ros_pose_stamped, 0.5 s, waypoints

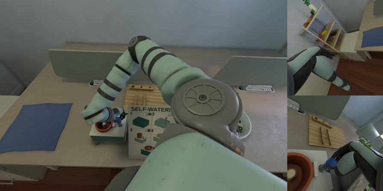R 354 -276 898, 3 -2 -100, -18 -98 2, 22, tips 14 20 104, 17 55 105, 3 54 105. L 384 411 1392, 0 0 -100, -100 0 0, 81, tips 13 10 103, 18 -89 104, 3 -90 105. Base. Head -54 48. Camera 55 -62 1482, 37 -54 -75, -81 -59 3
right_pose: {position: {x: 0.3539, y: -0.2764, z: 0.8981}, orientation: {x: 0.996, y: -0.091, z: 0.018, w: 0.010}}
right_gripper: {position: 0.0217}
right_thumb: {thumb_x: 0.0136, thumb_y: 0.0204, thumb_z: 0.1042}
right_index: {index_x: 0.0170, index_y: 0.0550, index_z: 0.1052}
right_middle: {middle_x: 0.0025, middle_y: 0.0544, middle_z: 0.1049}
left_pose: {position: {x: 0.3844, y: 0.4111, z: 1.3924}, orientation: {x: -0.706, y: 0.708, z: 0.001, w: 0.001}}
left_gripper: {position: 0.0806}
left_thumb: {thumb_x: 0.0127, thumb_y: 0.0104, thumb_z: 0.1033}
left_index: {index_x: 0.0178, index_y: -0.0891, index_z: 0.1043}
left_middle: {middle_x: 0.0034, middle_y: -0.0895, middle_z: 0.1052}
base: {forward: 0.0000, left: 0.0000, turn_left: 0.000}
head: {pan: -0.937, tilt: 0.831}

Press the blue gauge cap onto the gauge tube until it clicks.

right_pose: {position: {x: 0.3539, y: -0.2764, z: 0.8941}, orientation: {x: 0.996, y: -0.091, z: 0.018, w: 0.010}}
right_gripper: {position: 0.0074}
right_thumb: {thumb_x: 0.0160, thumb_y: 0.0488, thumb_z: 0.0930}
right_index: {index_x: 0.0175, index_y: 0.0365, index_z: 0.0981}
right_middle: {middle_x: 0.0038, middle_y: 0.0456, middle_z: 0.1012}
left_pose: {position: {x: 0.3845, y: 0.4111, z: 1.3923}, orientation: {x: -0.707, y: 0.707, z: 0.000, w: 0.000}}
base: {forward: 0.0001, left: 0.0001, turn_left: 0.001}
head: {pan: -0.934, tilt: 0.831}
